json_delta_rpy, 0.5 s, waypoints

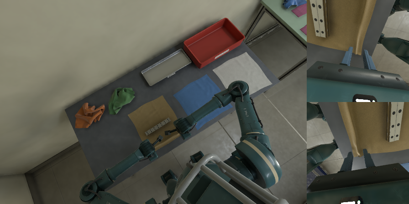R 318 -87 36, 0 1 -100, 100 0 0, 32. L 315 122 36, 0 -1 -100, -100 1 0, 32. Base. Camera 220 53 1133, 30 -8 -95, -51 -85 -9

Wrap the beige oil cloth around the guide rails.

{"right": {"position": {"x": -2.0, "y": 0.0, "z": -21.6}, "rotation": {"roll": -0.2, "pitch": 0.4, "yaw": 0.0}}, "left": {"position": {"x": -0.1, "y": -0.2, "z": -21.2}, "rotation": {"roll": -0.1, "pitch": 0.0, "yaw": 0.0}}}
